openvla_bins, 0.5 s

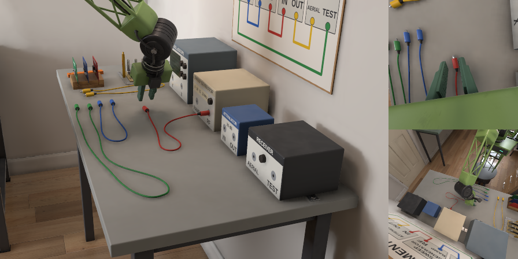R -152 -96 1458, -23 61 75, 90 -16 41, 26. Base. Camera 1344, 2 -92 -40

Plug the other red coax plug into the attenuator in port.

128 137 132 128 128 128 53 128 128 128
